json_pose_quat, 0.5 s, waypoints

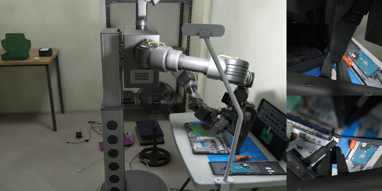R 523 -251 124, -2 -5 -100, 56 -83 3, 11. L 525 -251 90, 71 -56 -44, -62 -79 0, 10. Base. Camera -1 -1473 803, 4 93 -36, 100 -4 1
{"right": {"position": [0.523, -0.251, 0.124], "rotation": [0.019, 0.956, 0.294, -0.016], "gripper": 0.011}, "left": {"position": [0.525, -0.251, 0.090], "rotation": [0.173, 0.802, -0.278, 0.500], "gripper": 0.010}, "base": [0.000, 0.000, 0.000]}

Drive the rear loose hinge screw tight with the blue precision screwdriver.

{"right": {"position": [0.524, -0.253, 0.118], "rotation": [0.008, 0.989, 0.146, -0.025], "gripper": 0.000}, "left": {"position": [0.528, -0.250, 0.086], "rotation": [0.243, 0.756, -0.396, 0.462], "gripper": 0.000}}
